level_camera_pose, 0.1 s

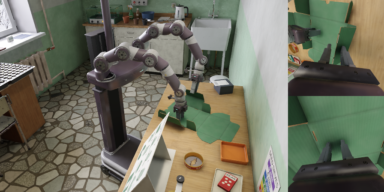R 202 930 1217, 6 100 8, 60 -10 79, 32. L 312 818 1366, -24 91 -34, 55 41 73, 32. Base. Camera 947, -3 52 85, 100 5 0
R551733554506600508560490579032 L578705591476591466555541573032 B500500500

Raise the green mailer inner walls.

R550733554506599509560490579032 L571705582475591466555542572032
